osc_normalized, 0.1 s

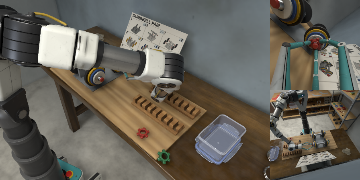R 593 -172 94, 35 92 -17, 90 -28 32, 39, tips 0 -25 198, 25 11 199, -20 17 200. Base. Camera -289 -636 797, 68 32 -66, 42 -91 0

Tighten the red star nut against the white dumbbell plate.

[-0.022, -0.041, -0.003, 0.000, 0.000, 0.000, 0.47, 0.000, -0.016, 0.000, 0.013, 0.015, 0.000, -0.020, 0.008, -0.006, 0.000, 0.000, 0.000]
